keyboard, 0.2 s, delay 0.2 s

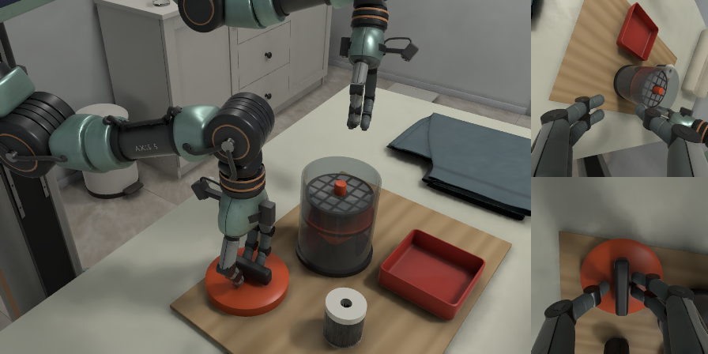R -30 526 523, 0 100 0, 48 0 88, 29, tips 0 -23 145, 12 24 147, -12 23 147. L 153 390 732, -11 86 -50, -28 -51 -81, 42, tips 0 30 145, 12 -29 147, -12 -29 147. Base. Camera 1372, 0 57 82, 100 0 0

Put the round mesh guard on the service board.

R> d2 r25 w1 e1 l2 index 0 -2 0 L> d1 r2 w1 i1 q1 j1
